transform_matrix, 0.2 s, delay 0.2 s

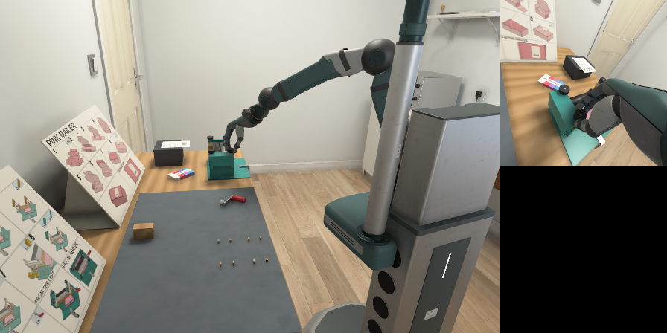R 463 393 117, -10 28 -96, 94 34 0, 16, tips 10 33 123, 23 63 125, 7 65 125. Base. Camera -608 740 527, 86 -34 -39, -36 -93 1
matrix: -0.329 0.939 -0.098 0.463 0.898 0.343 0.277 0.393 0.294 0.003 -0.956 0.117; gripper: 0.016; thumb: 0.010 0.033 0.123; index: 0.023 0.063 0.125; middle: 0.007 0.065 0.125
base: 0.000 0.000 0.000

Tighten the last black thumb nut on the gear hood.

matrix: -0.321 0.942 -0.099 0.464 0.899 0.336 0.280 0.392 0.297 0.001 -0.955 0.116; gripper: 0.017; thumb: 0.010 0.031 0.123; index: 0.024 0.065 0.125; middle: 0.007 0.067 0.125
